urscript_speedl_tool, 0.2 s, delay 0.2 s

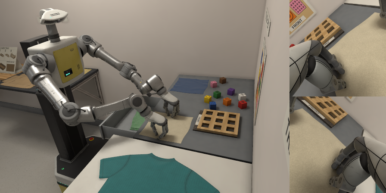R 9 731 932, 1 100 -1, 95 -2 -31, 15, tips 15 27 134, 25 61 135, 7 55 136, -11 52 132. L 88 731 1103, 1 100 -1, -86 1 51, 12, tips 15 -28 135, 25 -56 136, 6 -56 135, -11 -51 132. Base. Camera 1528, -5 47 88, 99 11 0

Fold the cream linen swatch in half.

speedl(in_tool([0.000, 0.000, 0.000, 0.00, 0.00, 0.00]), a=5) # right
rq_move(255) # right
set_thumb([0.010, 0.072, -0.039]) # right
set_index([-0.006, -0.044, -0.024]) # right
set_middle([0.000, -0.025, -0.013]) # right
set_ring([0.000, -0.006, 0.000]) # right
speedl(in_tool([0.000, 0.000, 0.000, 0.00, 0.00, 0.00]), a=5) # left
rq_move(255) # left
set_thumb([0.010, -0.103, -0.033]) # left
set_index([-0.010, 0.037, -0.018]) # left
set_middle([-0.002, 0.008, -0.012]) # left
set_ring([0.000, 0.000, 0.000]) # left
set_base([0.000, 0.000, 0.00])
